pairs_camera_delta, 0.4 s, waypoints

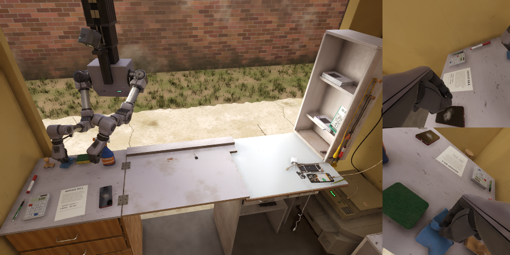R -832 216 1501, -6 59 80, 16 80 -58, 0, tips 15 36 125, 21 49 125, 5 48 126, -12 43 56, -28 40 51. L -532 184 1269, 0 82 57, 69 -41 60, 0, tips 14 -43 124, 21 -53 126, 5 -51 125, -12 -41 60, -27 -39 55. Base. Camera 1086, 0 -82 -57

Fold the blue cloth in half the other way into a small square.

R: position x=+0 y=+3 z=+3 rotation rx=-3.7 ry=+0.3 rz=-0.4 thumb thumb_x=+2 thumb_y=+22 thumb_z=-8 index index_x=-1 index_y=-10 index_z=-4 middle middle_x=+0 middle_y=-10 middle_z=-6 ring ring_x=+0 ring_y=+0 ring_z=+0 little little_x=+0 little_y=+0 little_z=+0 | L: position x=+0 y=+0 z=+0 thumb thumb_x=+0 thumb_y=-3 thumb_z=-1 index index_x=+0 index_y=+2 index_z=-1 middle middle_x=+0 middle_y=+0 middle_z=+0 ring ring_x=+0 ring_y=+0 ring_z=+0 little little_x=+0 little_y=+0 little_z=+0 | base forward=+0 left=+0 turn_left=+0.0
